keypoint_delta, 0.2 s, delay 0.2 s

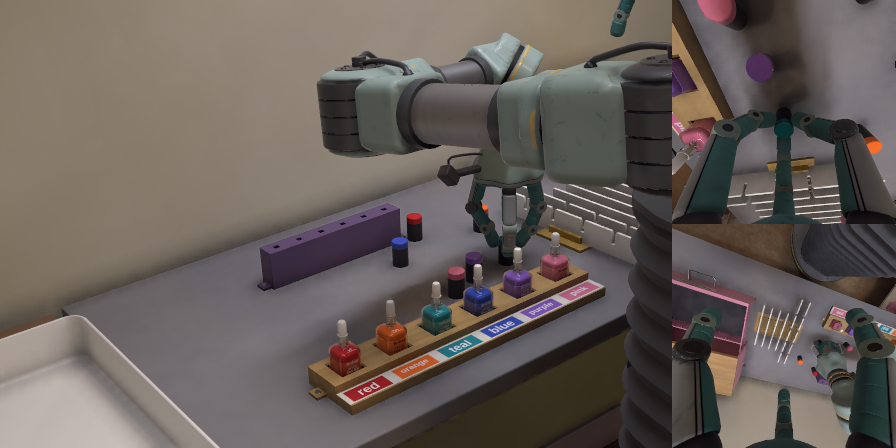R 415 317 1237, 0 100 0, -92 0 -40, 142, tips 0 -82 147, 71 41 147, -71 41 147. L 195 583 1216, 0 100 0, -81 0 58, 22, tips 0 19 146, 16 -10 146, -16 -10 146. Base. Camera 616, -3 41 91, 100 6 0

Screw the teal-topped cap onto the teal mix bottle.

R500500500500500500500500500 L500487500515501489484501511t500489495i487508493m513507493
